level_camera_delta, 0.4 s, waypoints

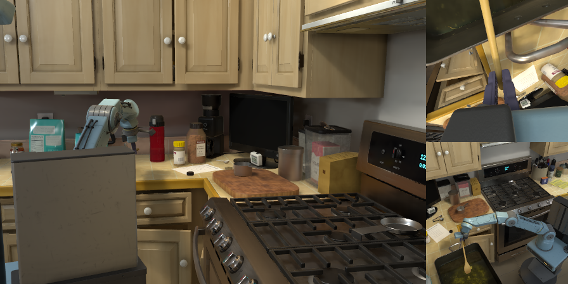R -346 344 1904, 9 94 32, -22 -30 93, 9. Base. Camera 1390, 0 16 99, 100 0 0

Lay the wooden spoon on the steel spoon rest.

R509451492500501517491
